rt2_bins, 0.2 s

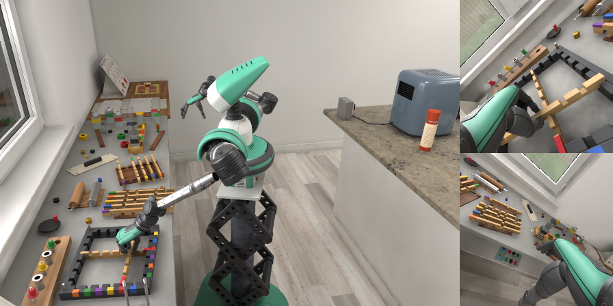R 321 -394 242, 0 0 -100, 98 18 0, 96, tips 15 -12 123, 21 106 124, 4 106 125, -13 107 122, -28 104 102. L 309 497 45, 3 1 -100, -95 -31 -3, 0, tips 15 -36 124, 16 -57 126, 6 -45 63, -10 -43 56, -22 -41 51. Base. Camera -262 1437 962, 18 -88 -44, -98 -20 -1

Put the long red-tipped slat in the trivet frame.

0 128 128 128 128 128 128 0 128 128 128 128 128 128 128 128 128 128 128 128 128 128 128 128 128 124 128 128 128 255 128 128 128 128 128 128 128 128 128 128 128 128 128 128 128 128 128 128
